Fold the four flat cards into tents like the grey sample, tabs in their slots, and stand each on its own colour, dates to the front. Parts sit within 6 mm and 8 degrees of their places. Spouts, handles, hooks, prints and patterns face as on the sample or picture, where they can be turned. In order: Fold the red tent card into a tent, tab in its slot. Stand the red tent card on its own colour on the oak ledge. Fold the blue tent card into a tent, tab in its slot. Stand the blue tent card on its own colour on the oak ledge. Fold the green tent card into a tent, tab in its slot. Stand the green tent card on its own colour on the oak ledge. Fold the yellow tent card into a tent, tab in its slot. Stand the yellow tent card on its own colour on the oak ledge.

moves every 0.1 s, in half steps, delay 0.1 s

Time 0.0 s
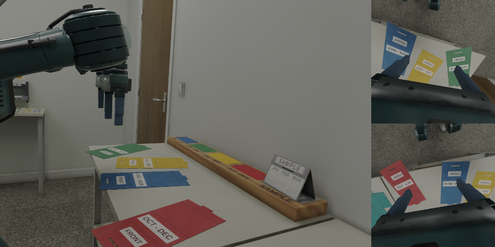C509 R452529426500600500452500588110e464484353 L424529495500600500452500588110e356483527

hold
B500499501
B500496503
B501492505
B502488508
B502484511
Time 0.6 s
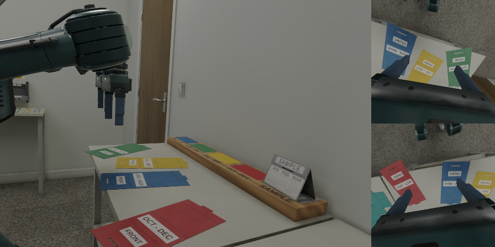C509 R452529426500600499451500587110e465484353 L424529494500600500451500587110e356483526

B502481514
B503477517
B503474519
B503471520
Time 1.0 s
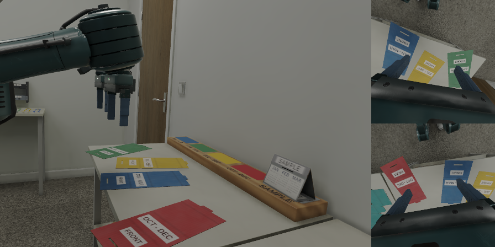C509 R456529423500600499447500585110e474484350 L425529490500600500447500585110e355483517

B504469522
B505467524
B505465526
B505463527
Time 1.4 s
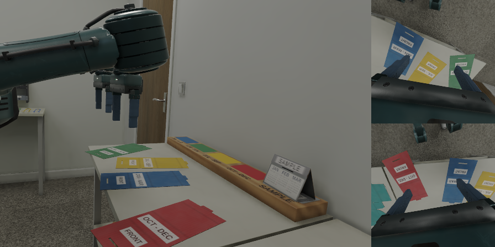C509 R462529420500600499443500582110e482484349 L427529485500600500443500582110e356483509

B505462527
B505461528
B505460528
B505460528
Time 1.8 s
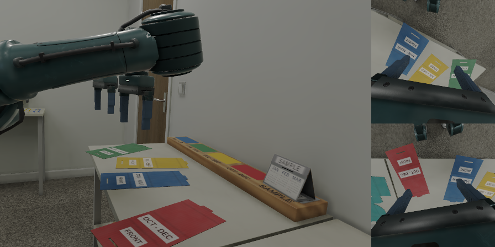C509 R470529416500600499436500577110e496484346 L429529478500600500436500577110e357483496

B505460528
B505462528
B505462528
B505464526
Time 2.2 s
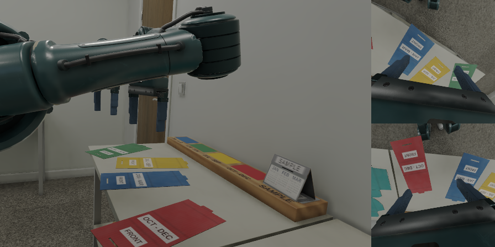C509 R478529412500600499430500572110e510484345 L433529470500600500430500572110e359483483

B505466524
B504468523
B504471521
B503474519
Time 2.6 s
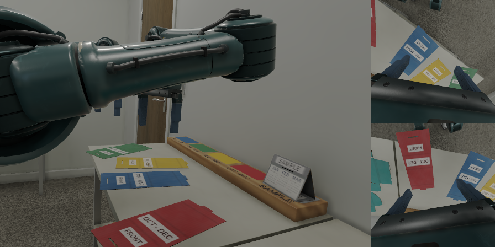C509 R486529410500600499425500566110e522484345 L436529464500600500425500566110e361483472

B503477516
B502480514
B502484512
B501488509
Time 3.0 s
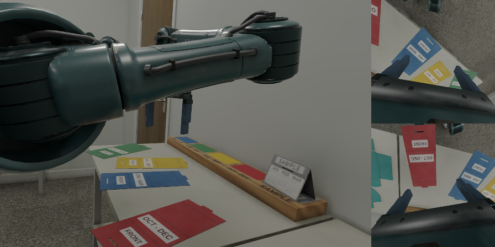C509 R492529408500600499422500562110e532484346 L439529460500600501422500562110e364483463

B501492506
B501495503
hold
hold
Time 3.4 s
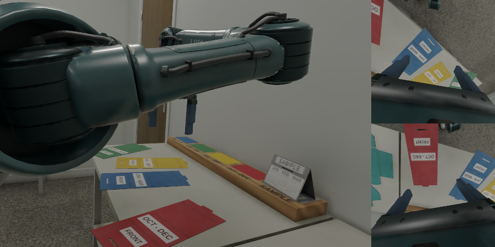C509 R493529408500600499421500561110e534484346 L440529459500600501421500561110e365483461

hold
R500510496500514500460 L503512476492494498460
R502522492500530500460 L509524452484486494460
R502530490500536500460 L512534432478480493460
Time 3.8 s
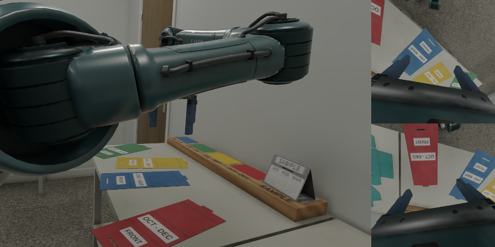C509 R493530408500600500423500564106e534484346 L440529457501600498420501560105e365484461

R500528490500538500460 L512538424474478491460
R500528490500538500462 L512540418472476491460
R500528490500538500500 L514538420472476491460
R500530490500538500500 L516540418472476489461
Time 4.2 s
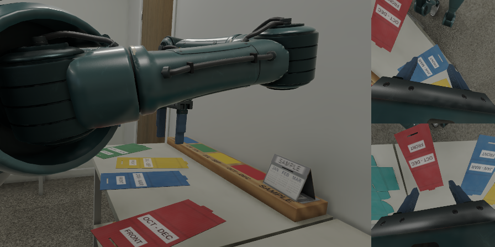C509 R493536405500600499443501582070e536486344 L443537442508598482412516545069e363489462

R502530490500538500500 L516540420472478489500e488524502
R502528490500536500500 L514538420472478491500e490524502
R502528490500536500500 L514536422472476491500
R500528490500538500500 L516538422472476491500
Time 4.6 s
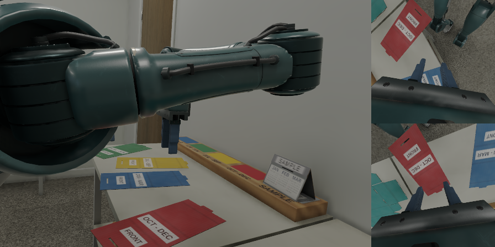C509 R494542403500600499471501596050e537489342 L446546422521590463408531522030e361496463

R500528490500538500500 L516538424474476489500
R502528490500538500500e504504492 L516540420474476489500
R502530488500536500500e506504488 L514538422474478491500
R500528490502536500500e504508492 L516538424472478491500
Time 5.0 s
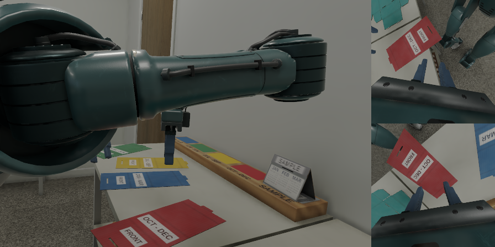C509 R494548401500600499495501600050e538490341 L449553408534581452408539502030e361502463

R500528490500538500500e504510494 L516538424472476491500
R500528490500538502500e504510492 L516538424474476489500
R502528490500538500500 L516538424474476489500
R502528490500538500500 L514536426474476491500
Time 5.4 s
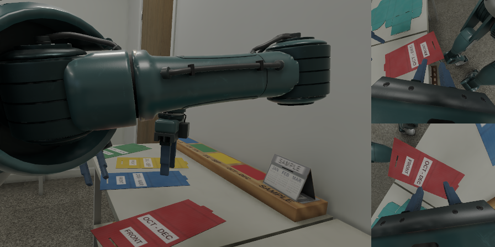C509 R494554399500600500522500598050e539492339 L453561391548568444413544478030e364510464

R500528490500538500500 L514536426474478491500
R500530490500538500500 L512532434476480491500
R502528490500536500500 L513526448480482492500
R502528490500536500500 L507514470488488494500
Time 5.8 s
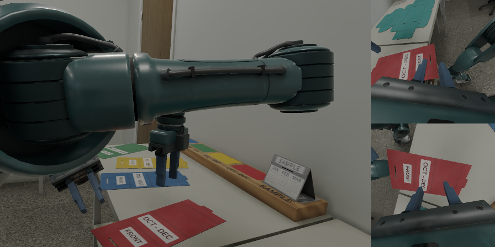C509 R494561396500600500551500586050e539495338 L456568374562551440422543455030e366535457

R500530490500538500500 L504506490
R500528490500538500500
R502526492500534500500
R502516494500520500500
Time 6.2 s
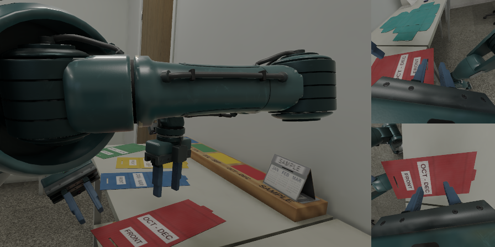C509 R494566395500600500569500572050e540498337 L456570372565548441424542450030e365539456

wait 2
R500500500500500500500
hold
R500504500 L500504500
R506522500 L504526502500494500500
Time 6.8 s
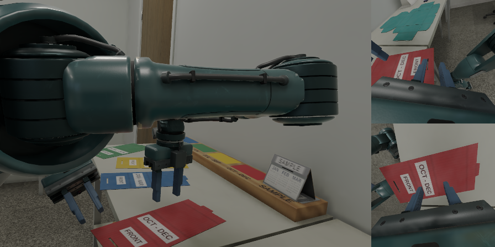C509 R494568394500600500576500565050e540499336 L456570372565548441424543451030e365539456

R512546500 L510548502500488502500
R518564502502500500500e502526496 L516564504500482502500e492536480
R518570502e500526498 L520564508500482500500e477560455
R512560500 L520536512e477552459
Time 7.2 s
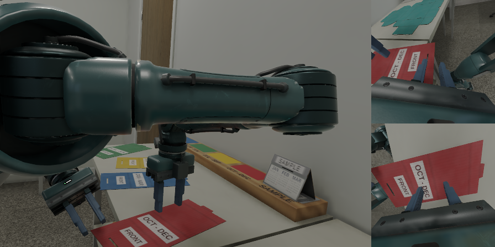C509 R496576394500600500576500565050e540503336 L458578372569548446428542445030e364545452

R504542500 L520500518500496500500e496520486
R502520500 L522462519e518486514
L520444518e524476521
R500508500500502500500 L529432523e533466527
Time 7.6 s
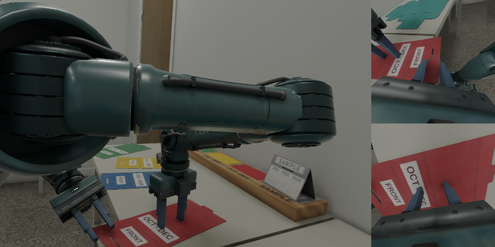C509 R498585394500600500576500565050e540506336 L463580375572548450431542442030e363550448

L541434533500498500500e541458533
L551452543496498504500e547450533
L555476547492500510500
L545512539486500516500
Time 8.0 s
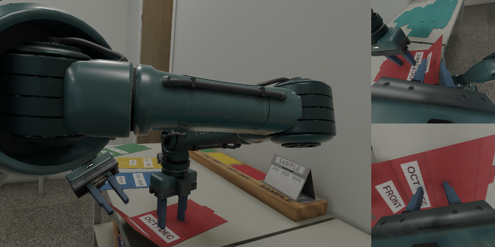C509 R498585394500600500576500565050e540506336 L470568381571549450430541441030e370542455

L531544527480500520500
L516554516480498520500
L510546510484498518500
L504528504490500512500
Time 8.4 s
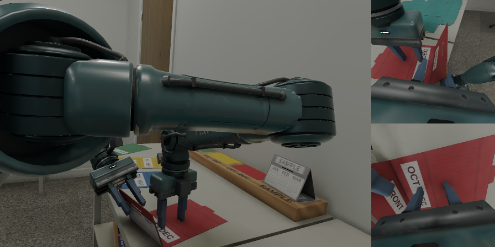C509 R498585394500600500576500565050e540506336 L477574388565551444426524437030e377536457

L500512502
hold
hold
hold
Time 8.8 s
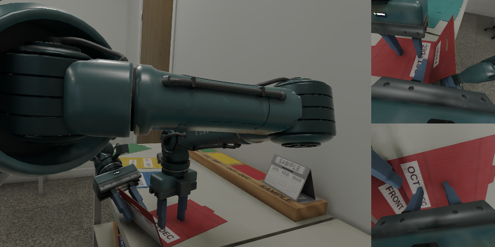C509 R498585394500600500576500565050e540506336 L478578388562552441425517436030e379537457

L500500500500500500470
hold
hold
hold
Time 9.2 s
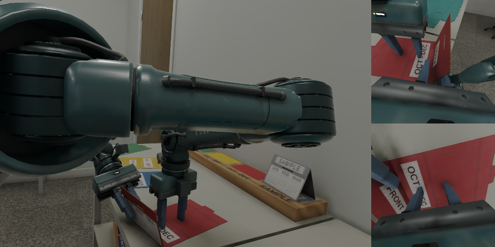C509 R498585394500600500576500565050e540506336 L478578388562552442425518436014e379537457

hold
hold
hold
hold
hold
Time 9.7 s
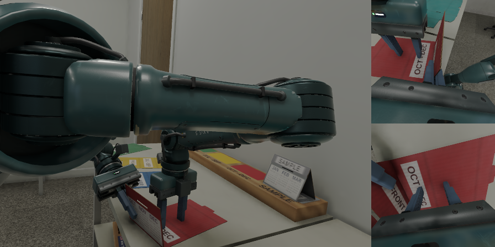C509 R498585394500600500576500565050e540506336 L477578388561553441424518437001e379536457

hold
R498500500
R498486498
R502478502502502500500 L502500504498500502500e504490504
R512484508502506500500 L504500506496504506500e510486506
R520494514500510500500 L506502512492508510500
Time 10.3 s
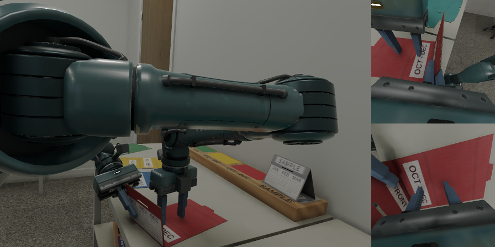C509 R498582394500600501577499564050e540505336 L478577388561553441424516437001e379536457

R528500519500514500500 L510502518490514514500
R533500523500516500500 L511500522488516518500
R535500525500518500500 L511500522488518518500
R535498525500518500500 L510500520488518518500
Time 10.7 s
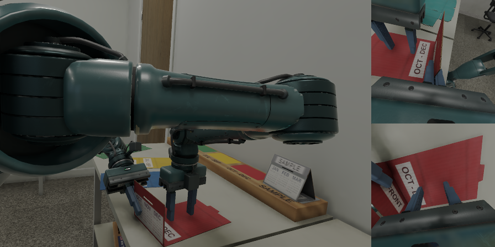C509 R504582398500600500583500556050e540505336 L480578392549554431417503444001e383535457

R535498523500518500500 L511498522488518518500
R530500521500514500500 L510498520490514516500
R524502517500512500500 L508498516492510512500
R516508512500508500500 L506492510490508516500
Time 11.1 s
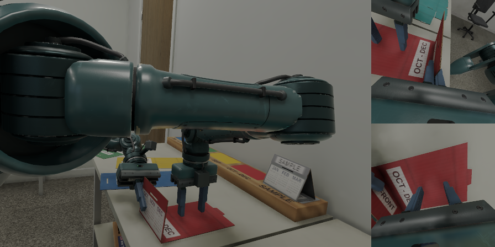C509 R511582403500600500589500546050e540505337 L482578396534553422412489454001e390537455

R510520506 L508482508487504524500
R504524502 L512474506485500530500
L512472506485498532500
R500506500 L508476504489500526500e532480497
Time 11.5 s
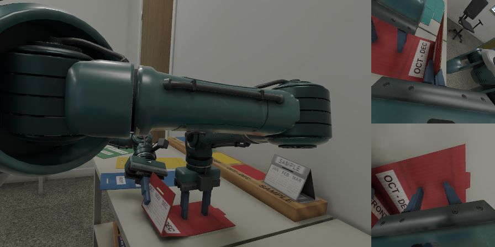C509 R513585404500600500590500544050e540507338 L484573398521550416415466459001e398534454

L504488502492500512500e516488500
hold
hold
R514494506500500502500 L496506498
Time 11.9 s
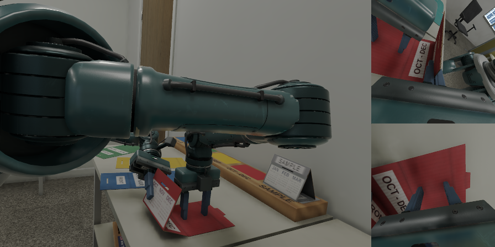C509 R513585404500600500590500544050e540507338 L485572399518549415417460460001e401532454

R528486511 L496514496498500500500
R544486521498498506500 L494524496
R555492527496498510500 L496526498
R557498529494500510500 L496524500
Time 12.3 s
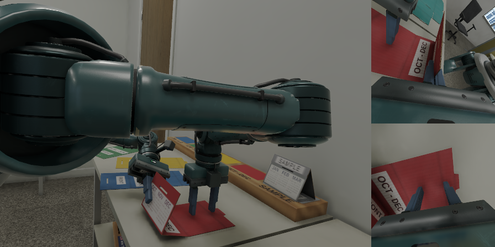C509 R519583407496600499590504544050e540507338 L484575398518549415417460460001e400533454

R549500525496500508500e494500520 L498518500
R528504515498500504500
R510508506
R494506496 L500500500
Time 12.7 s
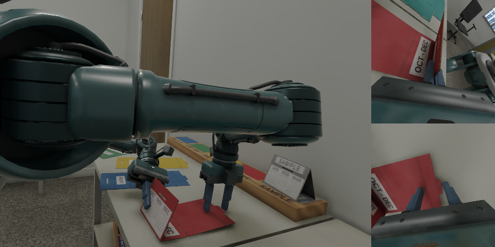C509 R528583411491600496589510544050e539507341 L483578398518549415417460460001e400536453

R486504492
R484502492502500498500
R482502490504500494500
R480502490506500488500
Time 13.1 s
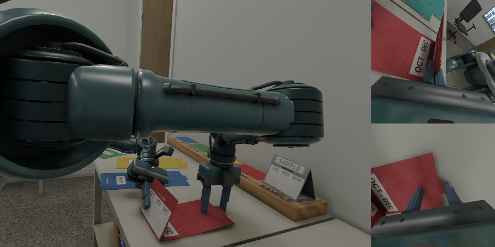C509 R526584410493600497590507544051e539507340 L483578398517549414417460461001e400536453

R476504491506500486500
R474506491502498494500
R472506491498498506500
R476506493
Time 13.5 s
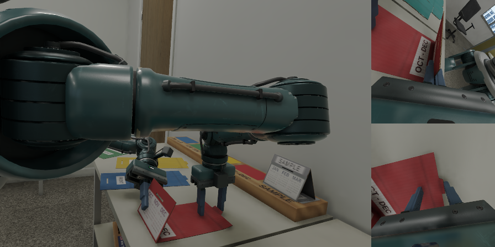C509 R523584409502600501590498544050e540506339 L482578397516549414418458461001e400536453

R490504496
hold
hold
hold
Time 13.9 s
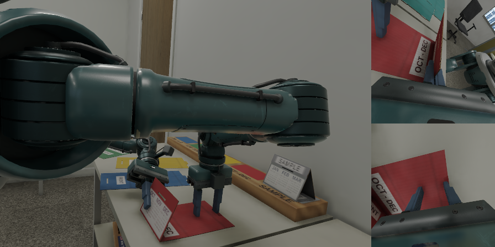C509 R521585408499600500590501544050e540507339 L483578398517549415417460460001e400536453

R502480500498500500471
R508460502
R534462517
R563480531502500498500
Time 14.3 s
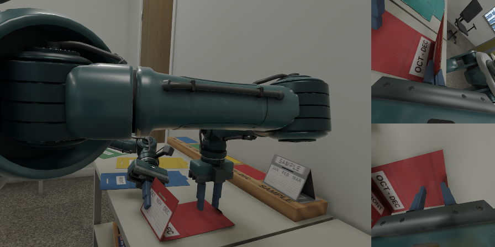C509 R522580408499600499590501544032e540505338 L483578398518549415417460460001e400536453

R571502534 L500502500
R561518529
R536532519
R512538508
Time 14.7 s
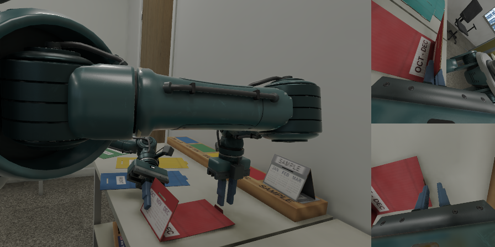C509 R536582415499600500590501544021e538507343 L483578398518549415417460460001e400536453

R492528496
R482506490
R482484490
R486470492
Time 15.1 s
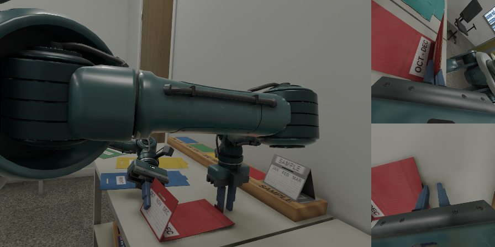C509 R534585414500600500590500544020e538508342 L483578398517549414417460460001e400536453

R484464492500500500500
R482460492
R470458487
R458456481
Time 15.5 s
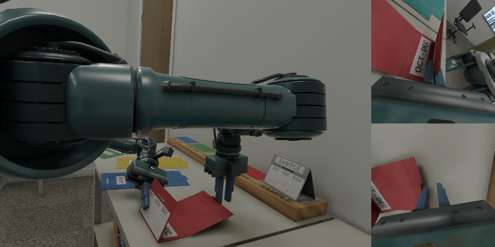C509 R532577413501600501590499544020e539505340 L482578398516549414418459461001e400536453

R443452473e504470482
R439444469
R435442467
R433452466
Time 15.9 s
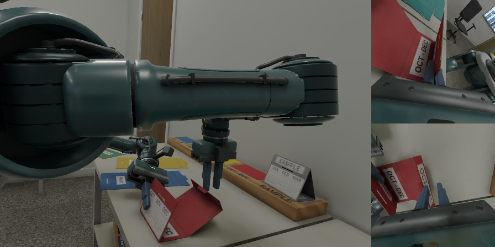C509 R521565408501600501590499544021e540499336 L483578398517549414417460461001e400536453

R427466462
R425478462
R429492462
R433504466
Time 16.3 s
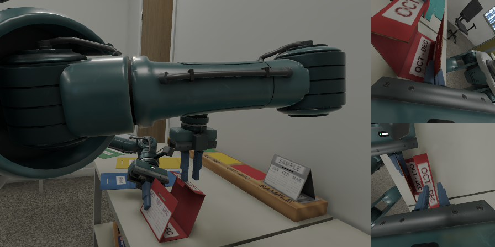C509 R506558400500600501590499544021e540495333 L483578398517549415417460460001e400536453

R447510473502500494500e496490510
R462512481504500490500
R472510487506500488500
R478512489506500486500
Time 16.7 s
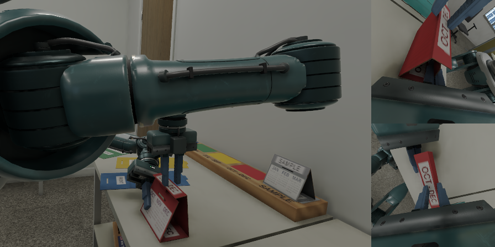C509 R496560395505600503590494544021e540493335 L483578398518549415417460460001e400536453

R482512490508500482500
R486514492511500478500
R490516494513500472500
R494518496513500472500
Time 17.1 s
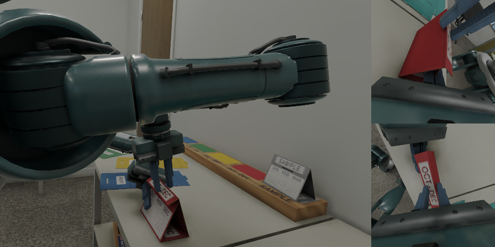C509 R492562393519598510588478543021e538492340 L483578398518549415418460460001e400536453

R498518500510500482500
R502520500504500492500
R504522502
R504522502
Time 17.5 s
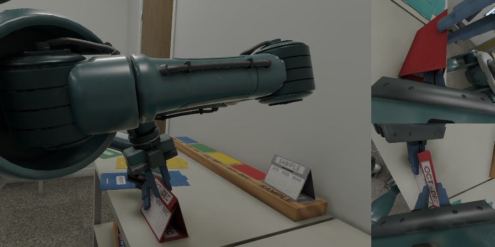C509 R492565393532593516584464541022e536492346 L483578398518550415417461460001e400536453

R502516500 L502498500498498498500
R498510498 L502496500500498496500
L500496500500500494500
R496506498 L500496500500500494500
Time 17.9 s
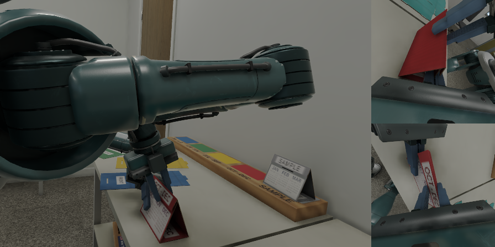C509 R492567393532594516584465541022e536494346 L483578398519550416416463459001e399536453

hold
hold
hold
R498504498498500502490
R498504498498500502490
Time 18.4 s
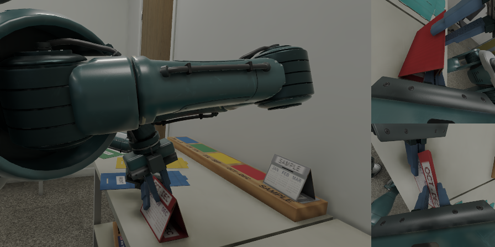C509 R492567393532594516584465541022e536494347 L483578398520550416416465459001e398536454

R498504498498500502490
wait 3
R498504500498498502504
hold
hold
